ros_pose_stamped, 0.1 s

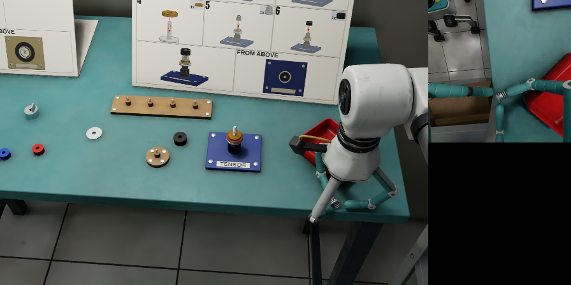R 400 -556 862, 0 0 -100, 74 -67 0, 26, tips 0 -19 168, 17 10 167, -17 10 167. Base. Camera -38 -342 1622, 62 -1 -78, -4 -100 -1
pose: {position: {x: 0.3999, y: -0.5558, z: 0.8619}, orientation: {x: -0.913, y: -0.408, z: 0.002, w: 0.000}}
gripper: {position: 0.0264}
thumb: {thumb_x: 0.0000, thumb_y: -0.0190, thumb_z: 0.1678}
index: {index_x: 0.0170, index_y: 0.0098, index_z: 0.1673}
middle: {middle_x: -0.0175, middle_y: 0.0102, middle_z: 0.1674}
base: {forward: 0.0000, left: 0.0000, turn_left: 0.000}

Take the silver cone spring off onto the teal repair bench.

pose: {position: {x: 0.4000, y: -0.5558, z: 0.8615}, orientation: {x: -0.913, y: -0.408, z: 0.001, w: 0.000}}
gripper: {position: 0.0182}
thumb: {thumb_x: 0.0000, thumb_y: -0.0140, thumb_z: 0.1678}
index: {index_x: 0.0130, index_y: 0.0078, index_z: 0.1673}
middle: {middle_x: -0.0135, middle_y: 0.0072, middle_z: 0.1674}
